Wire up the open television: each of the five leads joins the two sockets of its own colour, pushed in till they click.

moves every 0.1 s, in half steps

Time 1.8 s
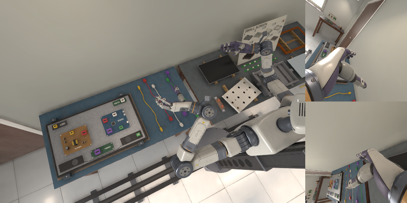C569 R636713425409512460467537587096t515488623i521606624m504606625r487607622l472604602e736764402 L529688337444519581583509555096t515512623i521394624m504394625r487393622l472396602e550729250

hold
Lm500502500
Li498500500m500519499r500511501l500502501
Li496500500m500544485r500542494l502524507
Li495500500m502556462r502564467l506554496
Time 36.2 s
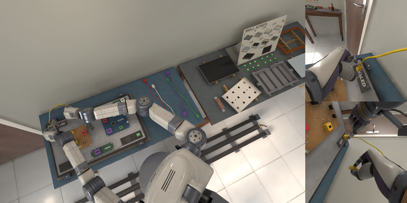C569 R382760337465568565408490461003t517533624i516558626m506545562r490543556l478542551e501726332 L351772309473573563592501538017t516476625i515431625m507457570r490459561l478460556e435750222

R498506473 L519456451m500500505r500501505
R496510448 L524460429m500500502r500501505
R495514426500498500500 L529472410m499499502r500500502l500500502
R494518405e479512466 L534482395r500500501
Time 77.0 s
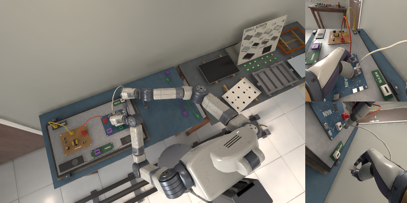C569 R467759370469568566407494464006t515532624i515562625m507545562r490543556l478542551e585729353 L449770334472575560589498545005t515466624i516438625m506455563r490457556l478458551e497778246

L499504502504484486500
L500502500501488491500
hold
L500500500
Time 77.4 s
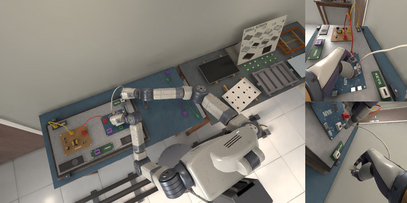C569 R467759370469568566407494464006t515532624i515562625m507545562r490543556l478542551e585729353 L449771334472576558586493551005t515466624i516438625m506455563r490457556l478458551e499778250

hold
hold
L500502500499504504500
L500504500497508508500
L501506498496512509500
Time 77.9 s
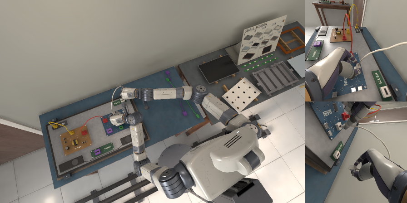C569 R467759370469568566407494464006t515532624i515562625m507545562r490543556l478542551e585729353 L449771334471576558588496548005t515466624i516438625m506455563r490457556l478458551e498778249

L501506498496510509500
L502506501498508506500
L501506503
L500506500
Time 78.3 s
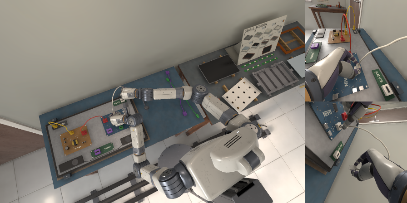C569 R467759370469568566407494464006t515532624i515562625m507545562r490543556l478542551e585729353 L449773334471576559590500544005t515466624i516438625m506455563r490457556l478458551e498778246

L498506499
L498506499
L500506500
hold
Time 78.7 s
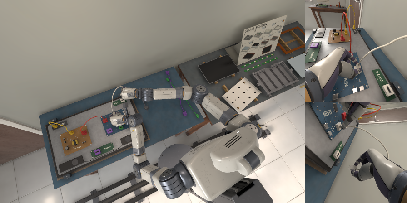C569 R467759370469568566407494464006t515532624i515562625m507545562r490543556l478542551e585729353 L449774334471576559590500544005t516466624i516438625m506455563r490457556l478458551e498778245

L500504500
L500504500
hold
hold
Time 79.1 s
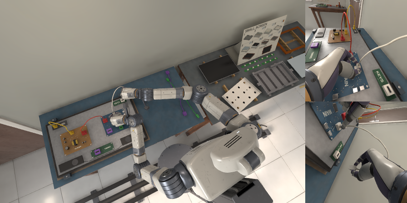C569 R467759370469568566407494464006t515532624i515562625m507545562r490543556l478542551e585729353 L449774334471576559590500544005t516466624i516438625m506455563r490457556l478458551e498779245

hold
L501506503t504473488i505527487e493500496
L501510503500502500500t504470487i505529486
L501514503500504500500t504469486i506531485
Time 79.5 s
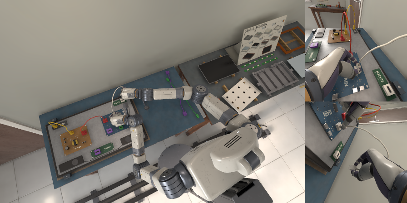C569 R467759370469568566407494464006t515532624i515562625m507545562r490543556l478542551e585729353 L449774334471575559590500543004t517466624i516438625m506455563r490457556l478458551e497778244

L502518501
L502520501498504499500
L502524504499504497500
L501528506499504497500
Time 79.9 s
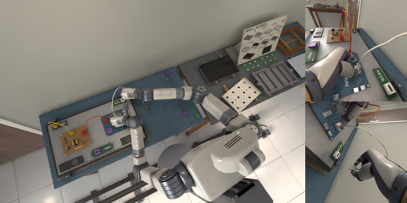C569 R467759370469568566407494464006t515532624i515562625m507545562r490543556l478542551e585729353 L449776333472575560591501541004t517465624i516438625m506455563r490457556l478458551e497779242

L501526506499504497500
hold
hold
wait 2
L501510503498500499500t500484494i502517494
